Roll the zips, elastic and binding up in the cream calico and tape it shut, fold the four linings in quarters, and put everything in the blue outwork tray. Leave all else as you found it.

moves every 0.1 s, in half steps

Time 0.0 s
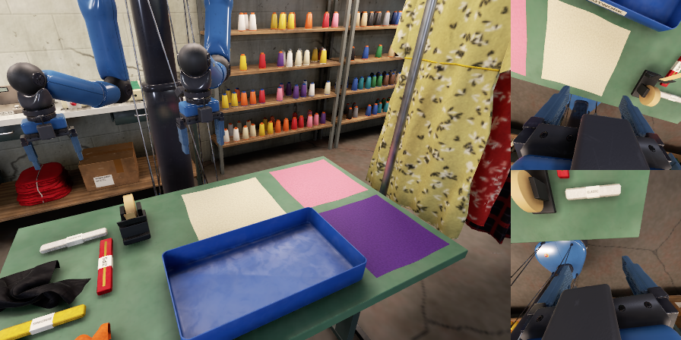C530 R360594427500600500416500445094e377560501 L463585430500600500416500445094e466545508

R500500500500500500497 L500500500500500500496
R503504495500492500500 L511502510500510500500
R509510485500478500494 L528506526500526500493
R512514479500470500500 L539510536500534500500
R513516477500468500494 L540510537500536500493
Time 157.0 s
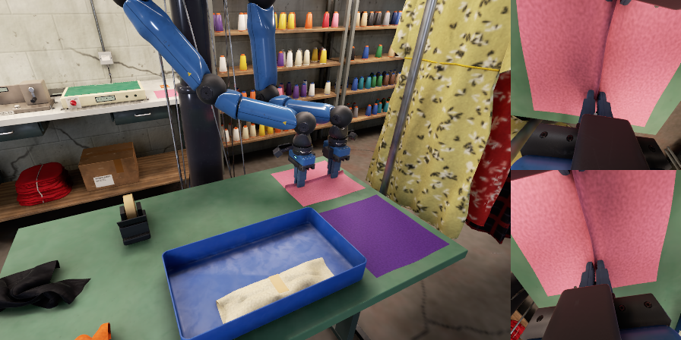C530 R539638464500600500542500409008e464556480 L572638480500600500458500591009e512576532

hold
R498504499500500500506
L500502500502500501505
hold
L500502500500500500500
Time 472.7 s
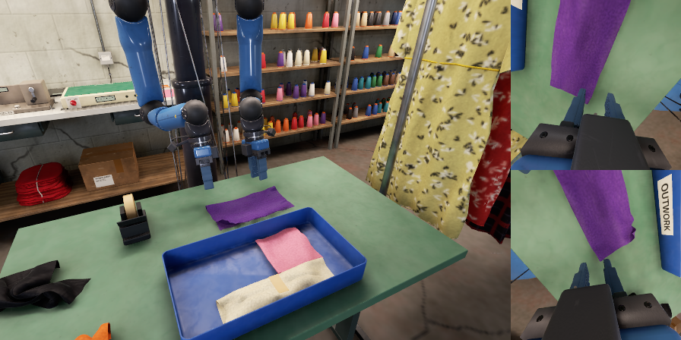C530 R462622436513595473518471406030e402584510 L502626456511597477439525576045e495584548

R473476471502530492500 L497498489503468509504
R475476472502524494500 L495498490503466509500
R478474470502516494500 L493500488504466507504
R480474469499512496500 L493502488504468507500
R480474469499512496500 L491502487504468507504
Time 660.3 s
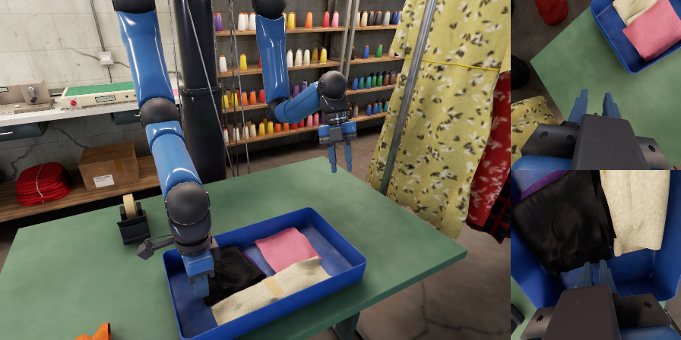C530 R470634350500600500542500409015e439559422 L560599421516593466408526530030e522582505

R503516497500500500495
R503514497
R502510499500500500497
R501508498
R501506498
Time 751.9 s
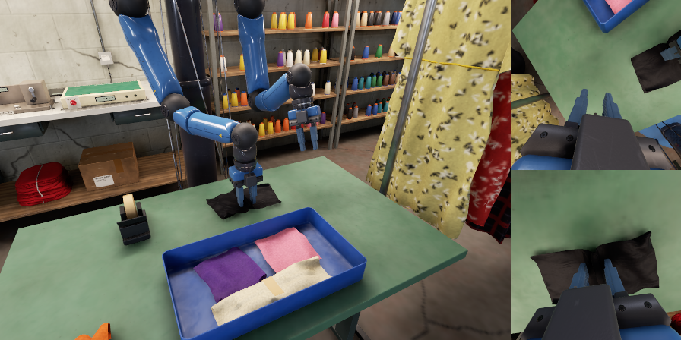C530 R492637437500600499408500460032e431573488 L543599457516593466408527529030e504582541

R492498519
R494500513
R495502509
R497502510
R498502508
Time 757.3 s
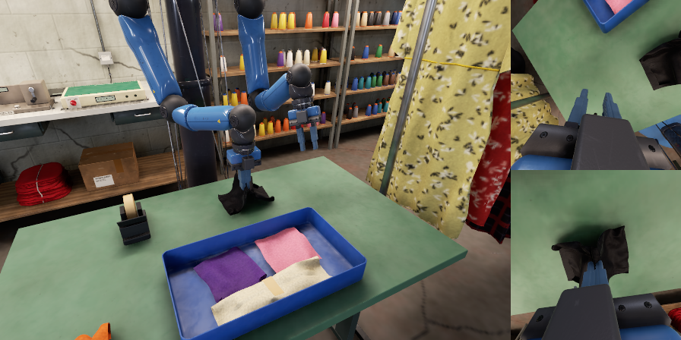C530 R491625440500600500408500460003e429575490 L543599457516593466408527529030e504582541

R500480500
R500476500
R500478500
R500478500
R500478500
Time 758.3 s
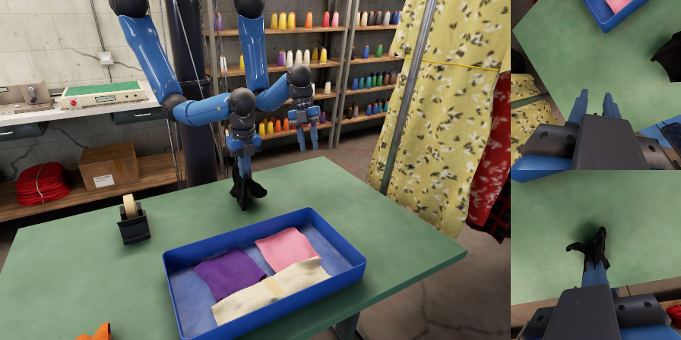C530 R491613440500600500408500460003e431574489 L543599457516593466408527529030e504582541

R501476498499498498500
R501478496497498497500
R501478496494498498500
R501476496494498498500
R501478496496498499500
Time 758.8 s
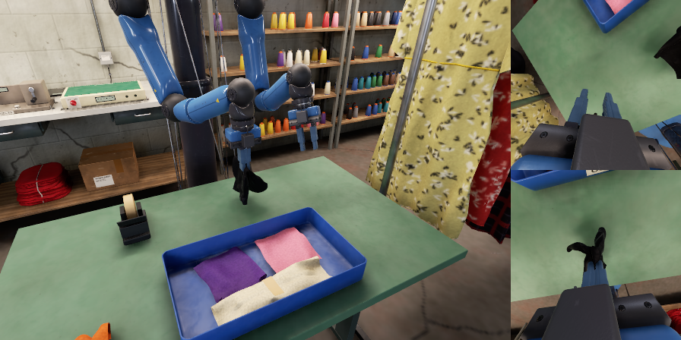C530 R491607439502600496409500459003e431573489 L543599457516593466408527529030e504582541

R502478494496498499500
R504478495496498499500
R503486497
hold
hold
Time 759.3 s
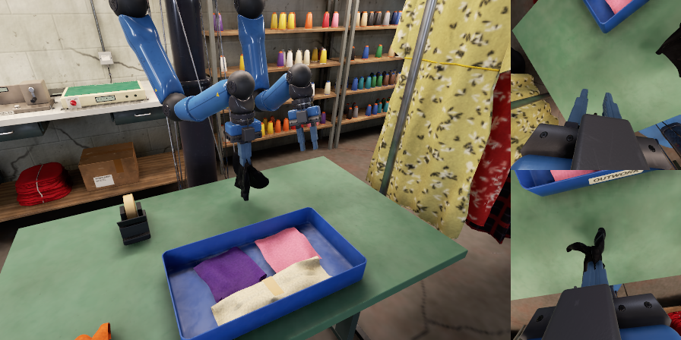C530 R492602438503600494409500458003e432573488 L543599457516593466408527529030e504582541

hold
hold
hold
hold
hold
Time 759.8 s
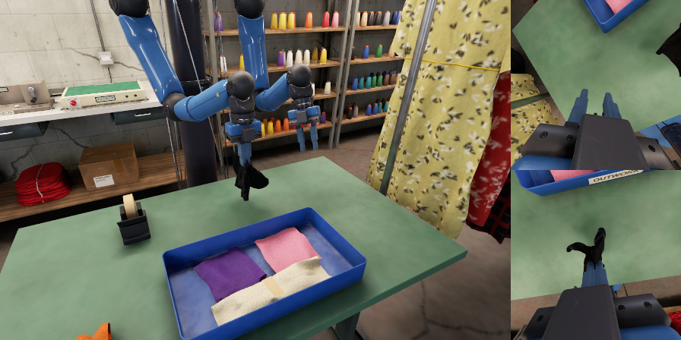C530 R492602438503600494409500458003e432573488 L543599457516593466408527529030e504582541

hold
hold
R498498499501500498500
R500490492502500494500
R503482484502500488500
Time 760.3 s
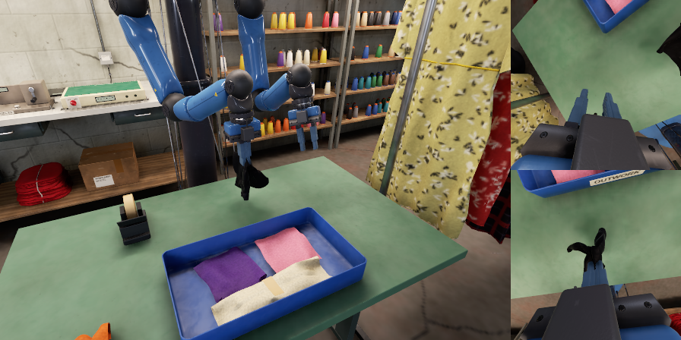C530 R492601437506600495409503458003e432573487 L543599457516593466408527529030e504582541

R504478480502502486500
R502480480504502487500
R503480478504500487500
R503482476504500487500
R501484475504500487500
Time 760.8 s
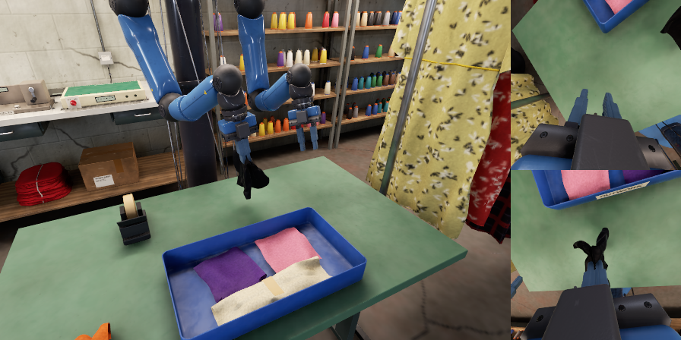C530 R493596430519598498410516459003e430571483 L543599457516593466408527529030e504582541

R499488475504500487500
R499490475504500487500
R500490473504500487500
R501492471504500487500
R499492470504500487500
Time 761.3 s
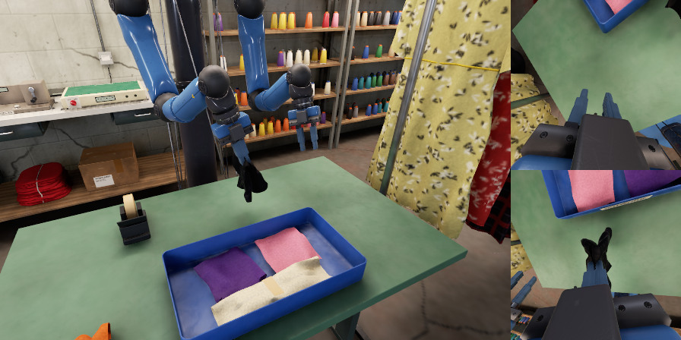C530 R493593423531595502413529460003e428570478 L543599457516593466408527529030e504582541

R497492468504500487500
R497494468503502489500
R496494465504502487500
R495496467503500489500
R496498480502500492500
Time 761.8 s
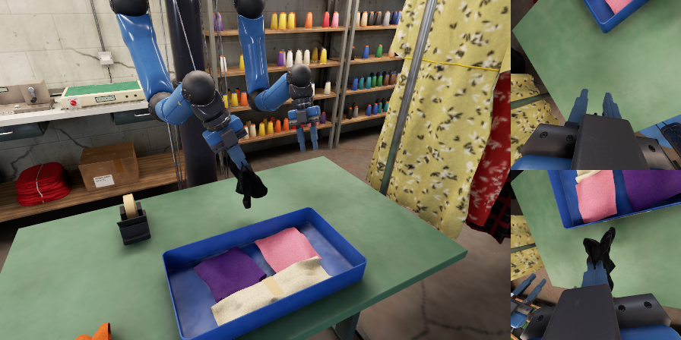C530 R492592414541591506417540461003e426568473 L543599457516593466408527529030e504582541

hold
hold
hold
hold
hold
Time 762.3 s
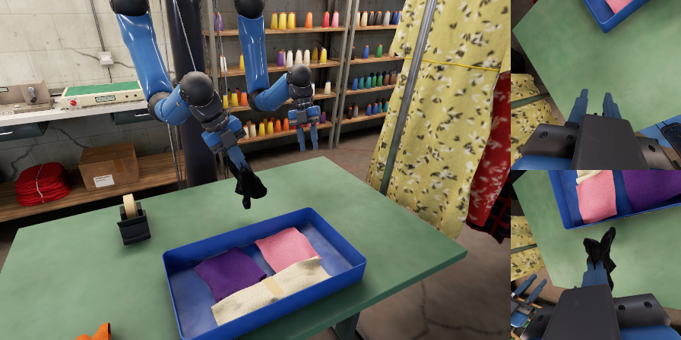C530 R492592414542591506417541462003e426568472 L543599457516593466408527529030e504582541

hold
hold
B501500500
B505500500
B511500500
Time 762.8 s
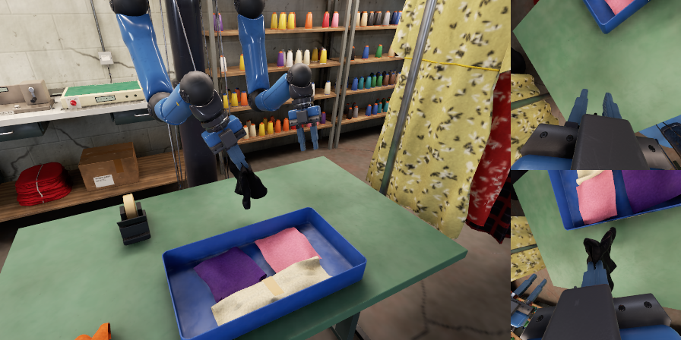C530 R492592413542591505417541462003e426568472 L544599456516593466408527529030e504582541

B517500500
B522500500
B526500500
B529500500
B531500500
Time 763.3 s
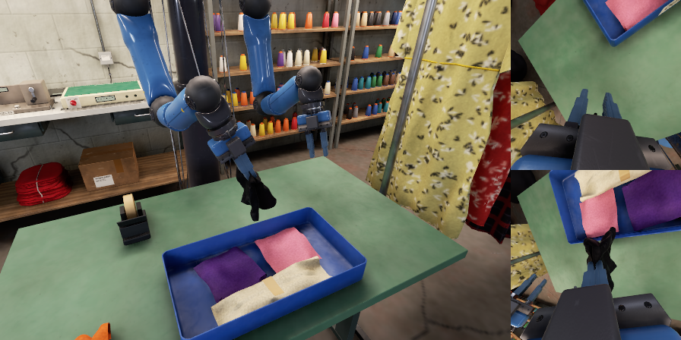C530 R498592400542591506417541462003e431568460 L550599443516593466408527529030e510582529

R500498500 B532500500
B533500500
B532500500
B530499500
B527499500
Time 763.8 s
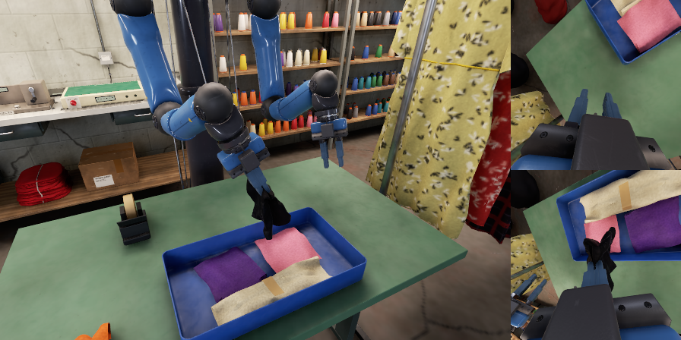C530 R506592384542591506417541462003e439568444 L557600427516593466408527530030e517582513

B523500500
B518500500
B513500500
B508500500
hold
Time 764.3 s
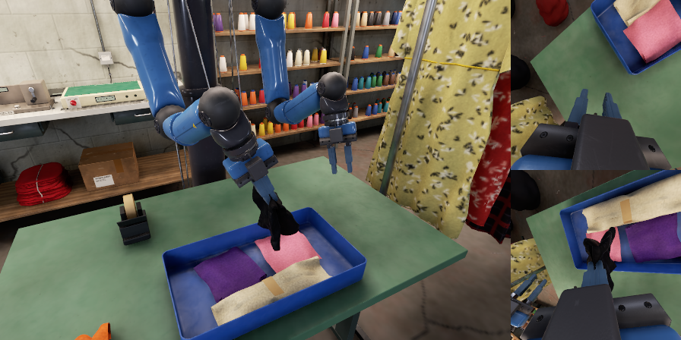C530 R509592377542591506417541462003e443568436 L560600420516593466408527530030e521582505

hold
R487512500501500498500
R478526496503498497500
R475534492505498497500
R474536490505500497500
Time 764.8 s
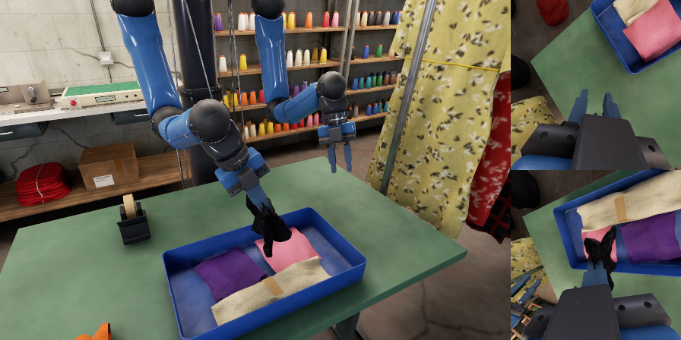C530 R504598376543590508418543462003e440569436 L560599420516593466408527530030e521582505

R474536488503500497500
R476534489503498497500
R476530491503498497500
R476528491503500497500
R476524491503500497500
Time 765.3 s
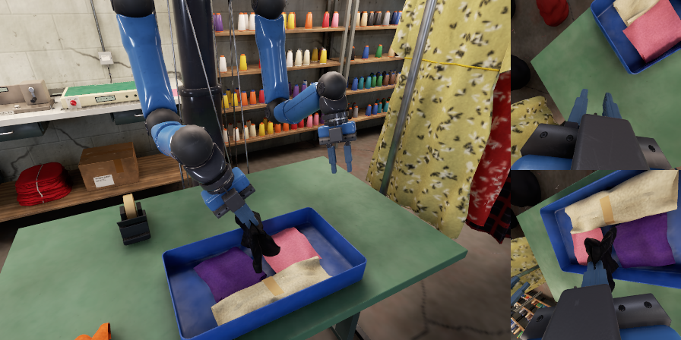C530 R498607373546588512420547463003e436570436 L560599420516593466408527529030e521582505

R478520491
R480514490
R482512490502500501500
R481514492502498499500
R478516491
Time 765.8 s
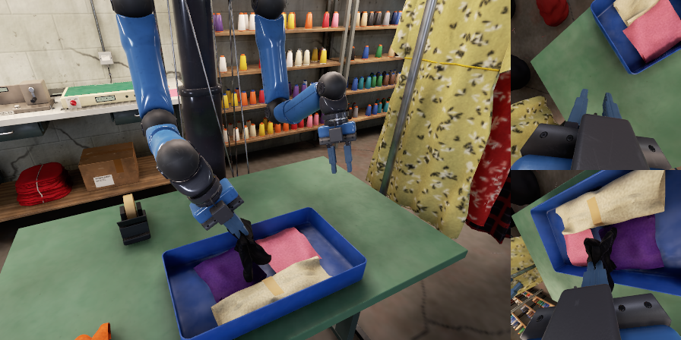C530 R492611370547587514421548463003e433570435 L560599420516593466408527530030e521582505

R472520487502500501500
R471526487
R471530487502498501500
R469532486
R471530487499500502500
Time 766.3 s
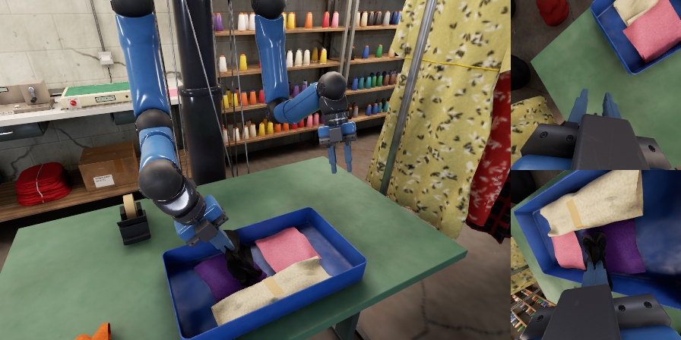C530 R484619366546587515421549463003e430570433 L560599420516593466408527530030e521582505

R472532487499500504500
R474530488498500506500
R476528489
R480526492497500503500
R481524492496500505500
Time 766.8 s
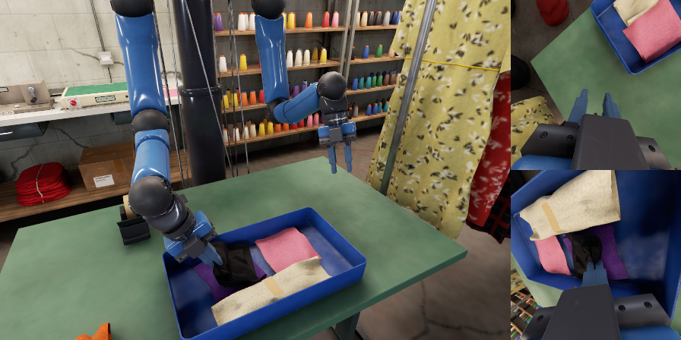C530 R477627363543589514419545462003e429569431 L560599420516593466408527530030e521582505

R485522493498500506500
R489518495499500504500
R492510498
hold
R500500500
hold
R500500500500500500510
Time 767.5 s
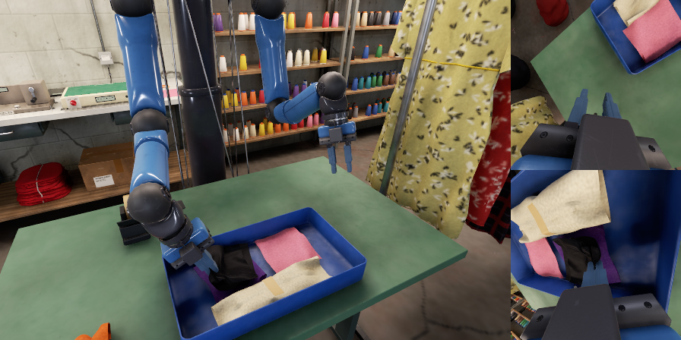C530 R475631362541590513418542462003e428569431 L560599420516593466408527530030e521582505

R500500500499500502505
R500498500499500502510
R500498500499500502500
R498498501499500502513
R498498499499500502500
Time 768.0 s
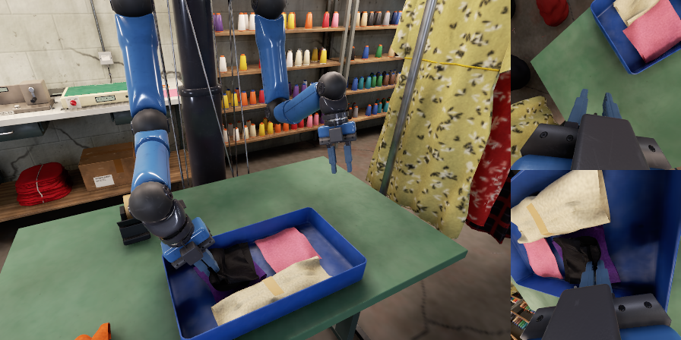C530 R475630362539591513417541461015e429569431 L560599420516593466408527530030e521582505

R498498499498500501509
R498498499498500501500
R496498499499500504500
R493498496497500510500
R489498495494500513500
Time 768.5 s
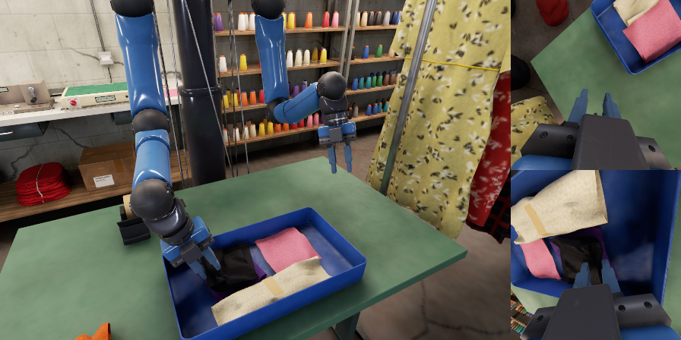C530 R474630362535593511416537461024e429569431 L560599420516593466408527530030e521582505

R485498493493500517500
R480496492493500517503
R480494490491500516500
R481494492491500516500
R485490495494500513500
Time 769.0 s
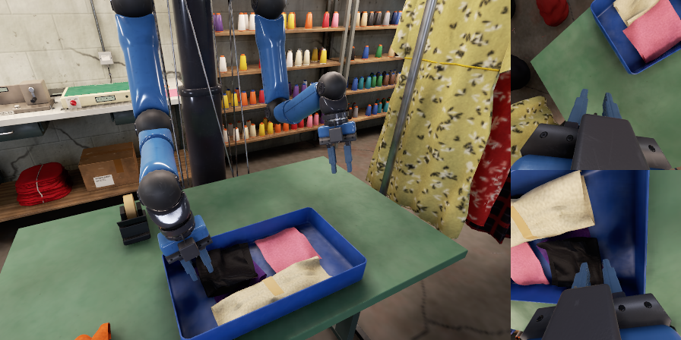C530 R469629359521598503411520458027e430570433 L560599420516593466408527530030e521582505

R489484497495500511500
R490478497493500510500
R490474499495500509503
R490472499495500509500
R494470498493500508500
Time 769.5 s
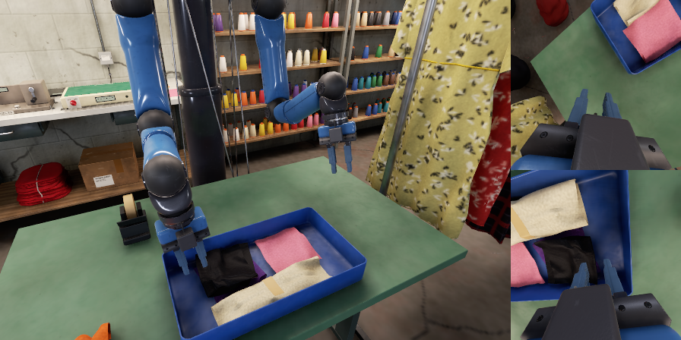C530 R466623358512599498410510458030e431571434 L560599420516593466408527530030e521582505

R498470499
R502470499498500499500
R504468495499500498500
R507466492499502496500
R509466490
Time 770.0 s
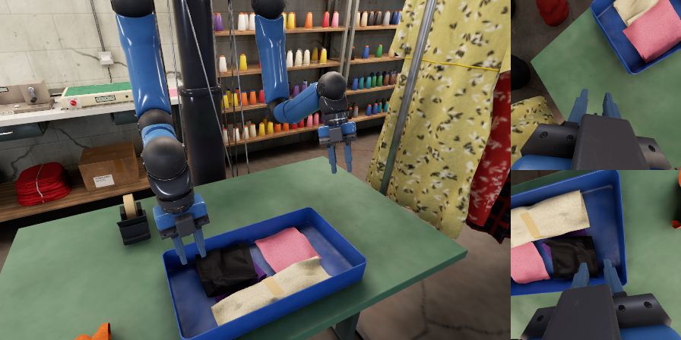C530 R467614357511599495410508458030e431570434 L560599420516593466408527530030e521582505

R509466490501500498500
R514464490499498498500
R514464490499500496500
R508478494
hold
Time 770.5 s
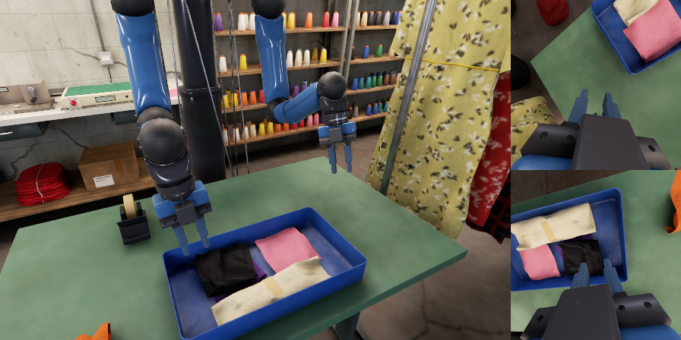C530 R470606355514599495410511458030e433567430 L560599420516593466408527530030e521582505

hold
hold
B501497500
B502488500
B503475500
B505463500
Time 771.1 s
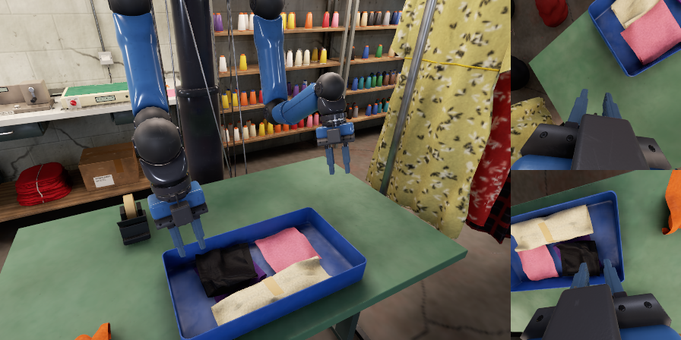C530 R467605353513599495410510458030e429567427 L557600418515593466408526529030e516582502

B506453499
B507445499
B507441499
B508441500
B507444500
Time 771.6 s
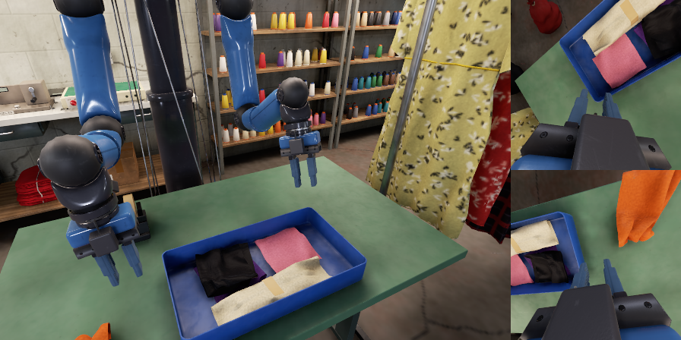C530 R439606335514599495410511459030e403567411 L530599401516593466408527530030e491582486

B507448500
B506456499
B504465499
B502477500
B501490500
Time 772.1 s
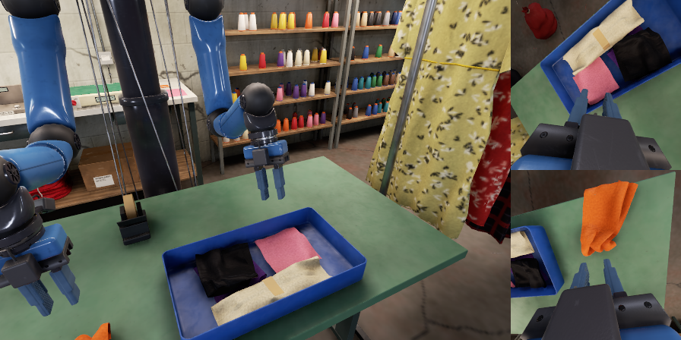C530 R419606323515599495410511459030e384567399 L510599388516593466409527530030e472582474

hold
hold
hold
hold
hold
